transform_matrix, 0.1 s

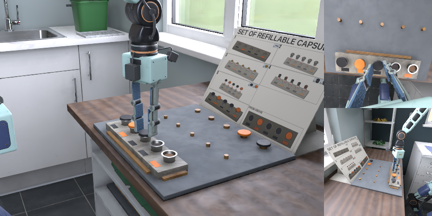R 415 -74 72, 0 0 -100, 26 -97 0, 34. Camera -34 -797 424, 53 77 -34, 82 -57 0
matrix: 0.967 0.256 0.001 0.415 0.256 -0.967 0.001 -0.074 0.001 0.000 -1.000 0.072; gripper: 0.034

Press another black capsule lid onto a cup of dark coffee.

matrix: 0.967 0.255 0.002 0.415 0.255 -0.967 0.000 -0.074 0.002 0.001 -1.000 0.062; gripper: 0.025
